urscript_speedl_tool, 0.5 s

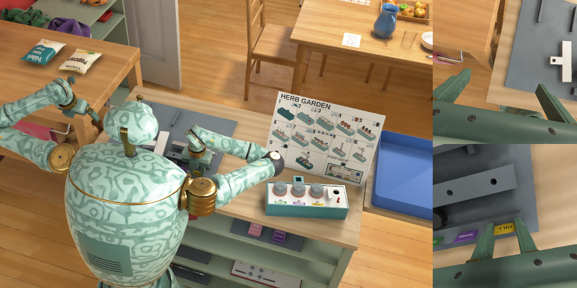R -52 1349 1156, 0 100 1, 95 0 -31, 33. L -499 1164 1285, 14 90 41, 95 -1 -31, 110. Base. Camera 1391, 1 72 70, 100 -2 0

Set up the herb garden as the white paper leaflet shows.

speedl(in_tool([0.000, 0.009, -0.062, 0.00, 0.00, -0.01]), a=5) # right
rq_move(194) # right
speedl(in_tool([0.000, 0.000, 0.000, 0.00, 0.00, 0.00]), a=5) # left
rq_move(0) # left
set_base([0.000, 0.000, 0.000])
